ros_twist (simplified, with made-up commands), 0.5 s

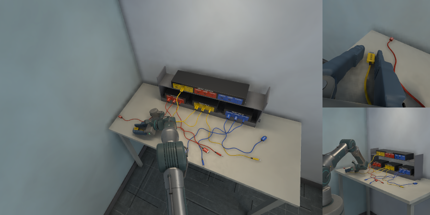R 610 531 19, -14 93 -35, 99 15 0, 31. Base. Camera 151 27 945, 54 34 -77, 38 -91 -13

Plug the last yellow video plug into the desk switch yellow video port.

twist: {linear: {x: 0.000, y: 0.000, z: -0.001}, angular: {x: -0.01, y: -0.01, z: 0.00}}
gripper: {position: 0.000}
cmd_vel: {linear: {x: 0.000, y: 0.000}, angular: {z: 0.000}}
